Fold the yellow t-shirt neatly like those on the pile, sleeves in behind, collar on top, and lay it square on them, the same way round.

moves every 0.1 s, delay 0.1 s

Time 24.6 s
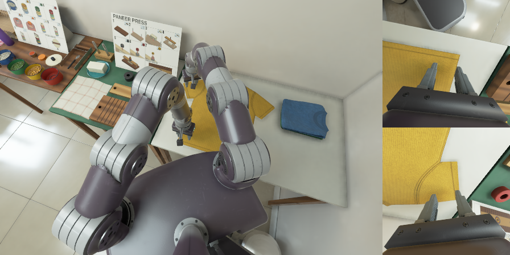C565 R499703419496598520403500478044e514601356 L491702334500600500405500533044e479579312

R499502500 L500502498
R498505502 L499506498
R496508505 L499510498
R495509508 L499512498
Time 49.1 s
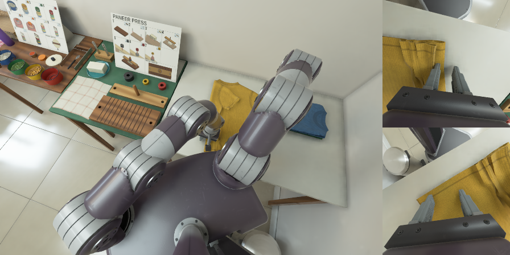C565 R558713317485596477419501559061e570588335 L516713333490599504406489533030e496596304

R500500499 L495501500
R500500499500500501497 L494501500
R499501499500500501509 L493500501
L492500501
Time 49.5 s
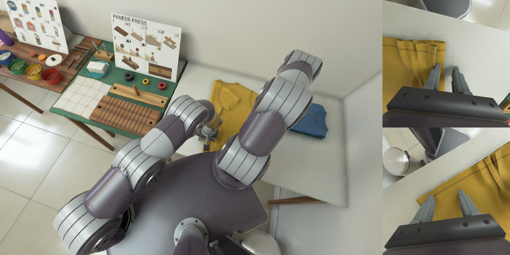C565 R558713317484596477419500559059e572589336 L513713334490599504406489533030e495596305

R499500499 L492501501
R499501498 L492500501
L491499501
R500500499 L491500502
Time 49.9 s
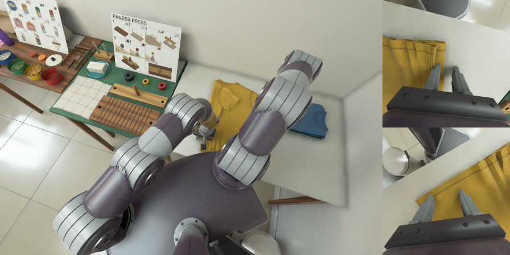C565 R558713317484596478419500559060e572589336 L510714335490599504406489533030e494595307

L491500502
L491499501
R499500499 L492499501
R497500500 L492500501
